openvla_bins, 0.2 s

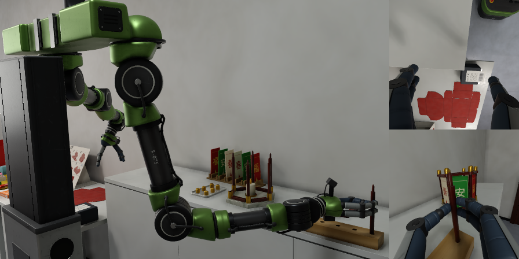R 514 222 1074, 100 -2 -9, -9 14 -99, 6, tips 0 -13 145, 12 10 147, -12 11 146. L -447 169 1951, 3 99 14, -71 12 -70, 126, tips 0 75 145, 12 -74 147, -12 -74 147. Base. Camera 509, -3 -99 -14

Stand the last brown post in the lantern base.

128 109 126 128 128 128 0 128 128 128 128 128 128 128 128 128 128 128 128 128 128 128 255 128 128 128 128 128 128 128 128 128 128 128 128
